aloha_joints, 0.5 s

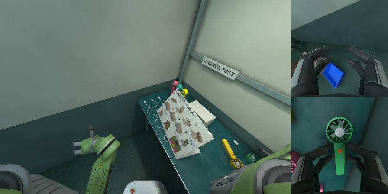R joints 74 26 25 46 32 -108 18, 229 -749 29, -1 -15 -99, 54 -84 12, 41, tips 19 -29 146, 18 28 146, -18 29 146, -18 -29 146. L joints -17 -33 24 138 -6 -140 159, 321 338 211, 28 77 -58, 59 -61 -53, 45, tips 18 30 147, 18 -31 147, -18 -31 147, -18 31 147. Torso joints 721. Base. Camera 113 -4 771, 71 -1 -70, -2 -100 0
[-0.291, -0.578, 0.414, 2.404, -0.101, -2.438, 2.775, 0.35, 0.018, 0.030, 0.147, 0.018, -0.031, 0.147, -0.018, -0.031, 0.147, -0.018, 0.031, 0.147, 1.285, 0.461, 0.428, 0.802, 0.554, -1.885, 0.320, 0.33, 0.019, -0.029, 0.146, 0.018, 0.028, 0.146, -0.018, 0.029, 0.146, -0.018, -0.029, 0.146, 0.721, 0.000, 0.000, 0.000]

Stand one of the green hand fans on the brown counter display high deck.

[-0.291, -0.577, 0.414, 2.404, -0.101, -2.439, 2.776, 0.35, 0.018, 0.030, 0.147, 0.018, -0.030, 0.147, -0.018, -0.031, 0.147, -0.018, 0.030, 0.147, 1.286, 0.469, 0.405, 0.792, 0.535, -1.845, 0.301, 0.34, 0.019, -0.029, 0.146, 0.018, 0.029, 0.146, -0.018, 0.029, 0.146, -0.018, -0.030, 0.146, 0.721, 0.000, 0.000, 0.000]
